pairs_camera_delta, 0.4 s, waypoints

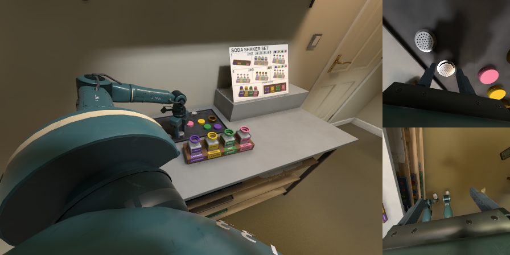R 522 158 167, 0 77 64, 59 52 -62, 110. L -59 28 714, 1 77 64, 49 -56 66, 50. Base. Head 54 40. Camera 508, 0 -77 -64

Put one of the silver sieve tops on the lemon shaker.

R: position x=+0 y=+0 z=+0 | L: position x=+0 y=+1 z=+1 rotation rx=+0.0 ry=+0.0 rz=-0.1 grip=-28 | head pan=-0.1 tilt=+0.0
